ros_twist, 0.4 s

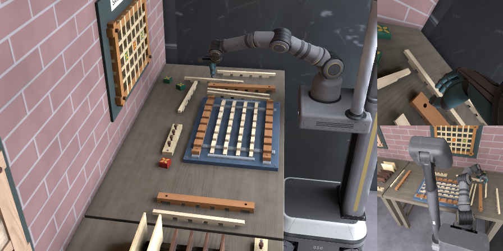R 611 -130 57, 2 1 -100, 15 -99 0, 21, tips 13 22 104, 18 56 105, 3 56 105. Base. Camera 319 1924 1072, 17 -83 -54, -98 -19 -2

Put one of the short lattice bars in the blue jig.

twist: {linear: {x: 0.005, y: -0.067, z: -0.043}, angular: {x: -0.01, y: 0.03, z: -0.23}}
gripper: {position: 0.021}
thumb: {thumb_x: 0.000, thumb_y: 0.000, thumb_z: 0.000}
index: {index_x: 0.000, index_y: 0.000, index_z: 0.000}
middle: {middle_x: 0.000, middle_y: 0.000, middle_z: 0.000}
cmd_vel: {linear: {x: 0.000, y: 0.000}, angular: {z: 0.000}}
